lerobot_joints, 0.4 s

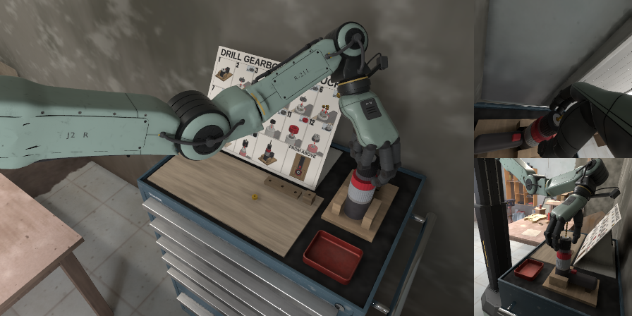R joints 17 58 48 -39 -109 88, 712 -326 179, 0 0 -100, -46 -89 0, 69, tips 20 12 149, 31 100 150, 8 100 150, -13 48 80. Torso joints 780. Base. Camera 130 -502 711, 53 52 -67, 67 -74 -5
{"j1.pos": 17.2, "j2.pos": 57.7, "j3.pos": 48.5, "j4.pos": -38.7, "j5.pos": -108.8, "j6.pos": 87.9, "grip.pos": 60, "thumb_x.pos": 19.6, "thumb_y.pos": 12.0, "thumb_z.pos": 148.7, "index_x.pos": 30.7, "index_y.pos": 100.4, "index_z.pos": 150.0, "middle_x.pos": 7.9, "middle_y.pos": 100.4, "middle_z.pos": 149.8, "ring_x.pos": -13.1, "ring_y.pos": 48.1, "ring_z.pos": 80.1, "t1.pos": 780.1, "forward.pos": 0.0, "left.pos": 0.0, "turn_left.pos": 0.0}

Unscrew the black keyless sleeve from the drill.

{"j1.pos": 17.2, "j2.pos": 57.6, "j3.pos": 47.9, "j4.pos": -38.6, "j5.pos": -108.2, "j6.pos": 88.3, "grip.pos": 45, "thumb_x.pos": 19.6, "thumb_y.pos": 22.4, "thumb_z.pos": 148.7, "index_x.pos": 30.7, "index_y.pos": 90.0, "index_z.pos": 150.0, "middle_x.pos": 7.9, "middle_y.pos": 89.9, "middle_z.pos": 149.8, "ring_x.pos": -13.1, "ring_y.pos": 48.0, "ring_z.pos": 80.1, "t1.pos": 780.1, "forward.pos": 0.0, "left.pos": 0.0, "turn_left.pos": 0.0}
